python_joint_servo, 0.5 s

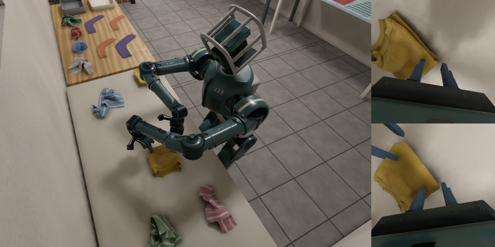R joints 94 9 -100 112 -105 83 -43, 362 38 904, 25 1 -97, -51 -85 -14, 40. L joints 92 10 -100 71 101 -90 -94, 491 29 905, -15 8 -99, 42 -90 -14, 40. Torso joints 368. Base. Camera 602 683 1879, -29 -57 -77, -90 44 1
right.servo_j([1.634, 0.154, -1.749, 1.962, -1.828, 1.441, -0.742])
right.gripper.move(0.040)
left.servo_j([1.614, 0.166, -1.754, 1.232, 1.763, -1.565, -1.647])
left.gripper.move(0.040)
torso.move(0.368)
base.move(0.000, 0.000, 0.000)

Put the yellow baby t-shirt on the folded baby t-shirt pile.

right.servo_j([1.623, 0.152, -1.760, 1.956, -1.842, 1.432, -0.744])
left.servo_j([1.604, 0.168, -1.757, 1.235, 1.755, -1.556, -1.646])
